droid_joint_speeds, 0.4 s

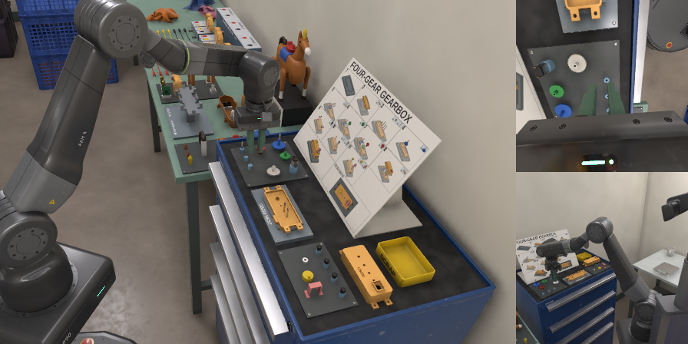R joints -61 44 64 0 72 116, 404 484 82, 1 0 -100, -82 -57 0, 16. Torso joints 499. Base. Camera 658 -455 771, -20 76 -62, 95 29 6

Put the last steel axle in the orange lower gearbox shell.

[-0.27, 0.13, -0.21, 0.00, 0.08, 0.27, 0.85, 0.000, 0.000, 0.000, 0.000]
